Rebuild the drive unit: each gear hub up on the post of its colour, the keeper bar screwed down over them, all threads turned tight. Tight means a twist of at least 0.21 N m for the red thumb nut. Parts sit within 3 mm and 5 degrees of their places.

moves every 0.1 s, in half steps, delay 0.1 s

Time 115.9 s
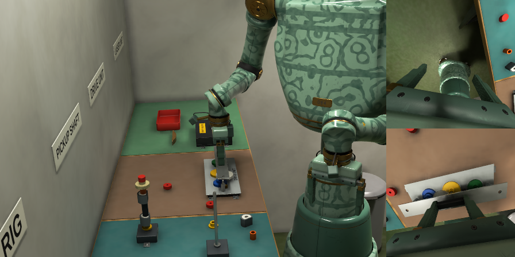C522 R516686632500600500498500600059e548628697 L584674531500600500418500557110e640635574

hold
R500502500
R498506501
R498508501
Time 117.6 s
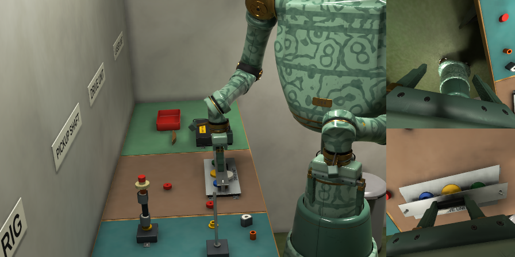C522 R516691632500600501497499600072e548628696 L584674531500600500418500557110e640635574

R501502502
R502486499
R500458497
R497450482497480500496
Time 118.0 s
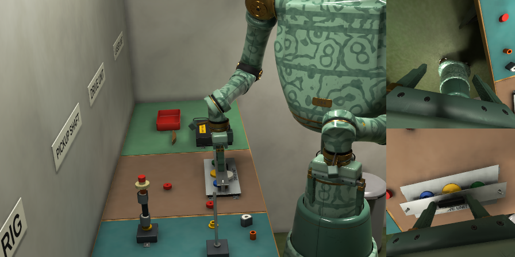C522 R516687632500600501497499600072e548628696 L584674531500600500418500557110e640635574

R493466460499444498500
R487486442500414500496
R485500436500402500500
R485504436500400500496e434502452
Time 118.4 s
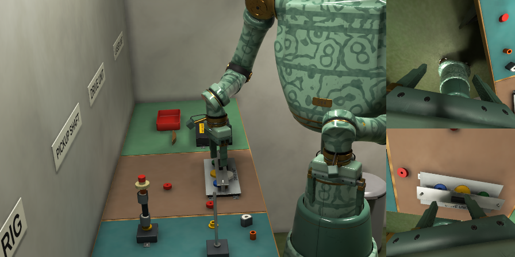C522 R514683621500600500444500583064e534628690 L584674531500600500418500557110e640635574

R486502438498400501500e443500447
R488502437498400501497e448498447
R487504435498400501500e453496443
R487504435499398498496e459496441
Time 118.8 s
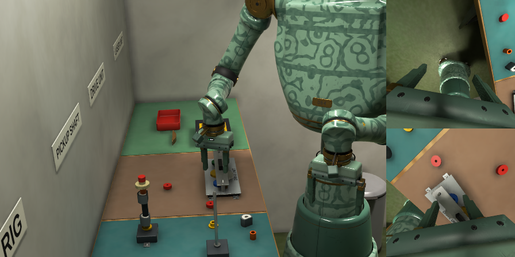C522 R511684607500600500402499521057e522628677 L584674531500600500418500557110e640636574

R487504435499398498500e465494439
R486508438498398501496
R487516440498398501500
R489526448498404501497
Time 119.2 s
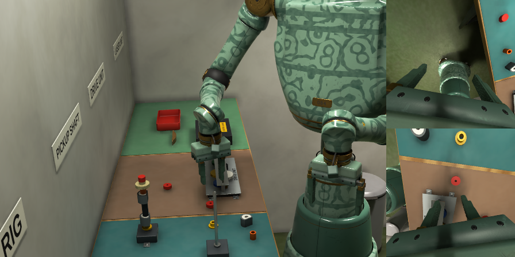C522 R508687593500600501416500446049e515626664 L584674531500600500418500557110e640635574

R492534459497414500500
R495530476497436500500
R498518491498470501500
hold
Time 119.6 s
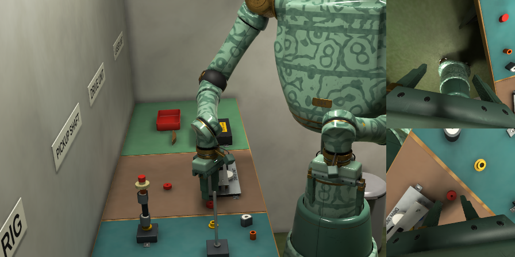C522 R506693587500600500449500414046e513625657 L584674531500600500418500557110e640635574

R501500502500500500500
hold
R500500500
hold
R500506500
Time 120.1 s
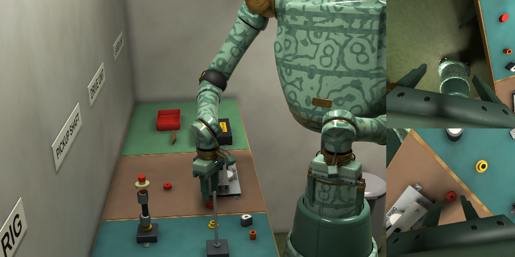C522 R506693587500600500449500414046e514625657 L584674531500600500418500557110e640635574

R499516498
R499526496500500500492
R499532496
R499532498498500501495
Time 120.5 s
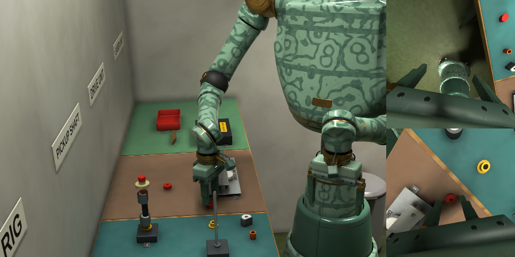C522 R506699586500600500449501414038e515626655 L584674531500600500418500557110e640635574

R500528500
R500520503
R500510500500500500500
R500504500
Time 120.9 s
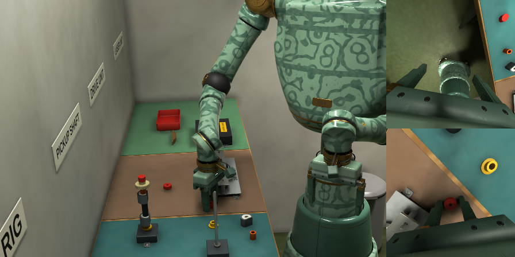C522 R506703586500600500449500414040e516627654 L584674531500600500418500557110e640635574

hold
hold
R500504500500500500460
hold
hold
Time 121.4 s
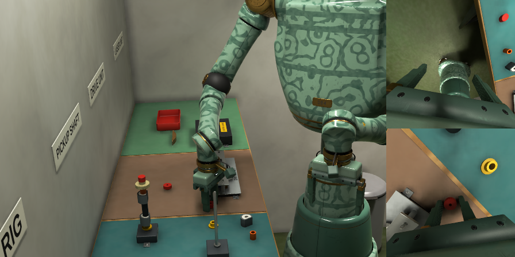C522 R506703586500600500449500414026e516627654 L584674531500600500418500557110e640635574

hold
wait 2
R501472502
R502440503
R504428505
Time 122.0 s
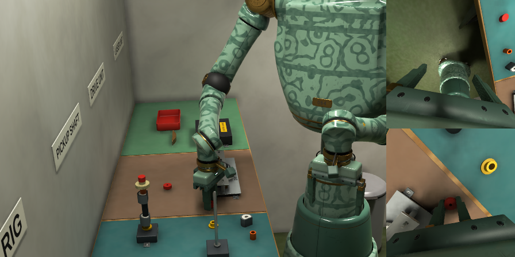C522 R506699586500600500449500414026e514626656 L584675531500600500418500557110e640636574

R507432510500496500500e487492520
R509452516500468500500e487490520
R512474519502436499500e483486520
R513486520502414499500
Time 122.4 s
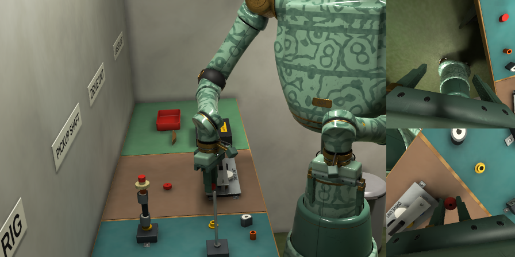C522 R508687588499600500465500406026e511624661 L584674531500600500418500557110e640635574

R512492523500404500500
R512498523500400500500
R514500525500398500500
R512502523499398498500
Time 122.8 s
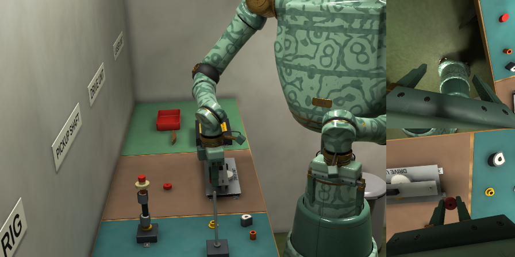C522 R510686593499600500536500407026e506619665 L584674531500600500418500557110e640635574

R512502523499398498500e489488518
R512502523500398500500
R515502524500398500500
R514500522500398500500
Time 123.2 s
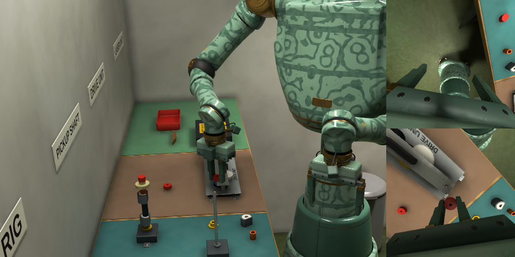C522 R513686598500600500591500459026e503616669 L584674531500600500418500557110e640636574

R511500522500398500500
R511502522500398500500
R511502522500406500500
R508504514500442500500
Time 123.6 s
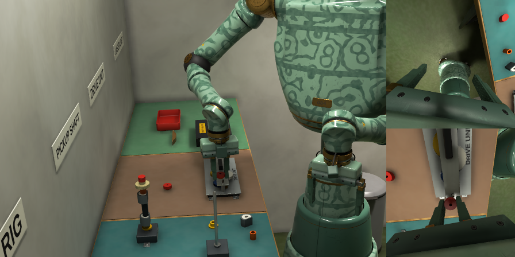C522 R516687603500600500594500533026e500612671 L584674531500600500418500557110e640635574

R504504505
hold
R500500500500500500500
hold
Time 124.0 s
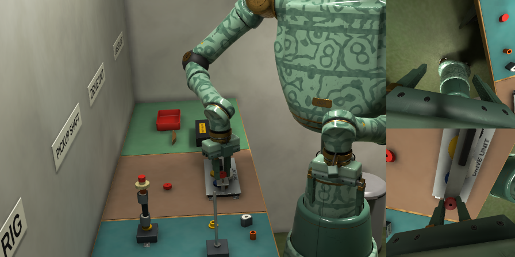C522 R517687604500600500587500549026e500612672 L584674531500600500418500557110e640635574

hold
R502504499
R503508498e509510498
R503508498
R502506499
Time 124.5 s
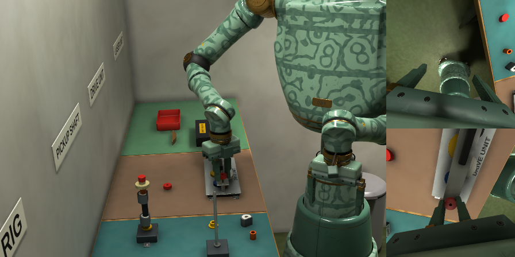C522 R517689604500600500587500549026e501613671 L584674531500600500418500557110e640636574

R500504500
R500506500
R500508500
R500508500
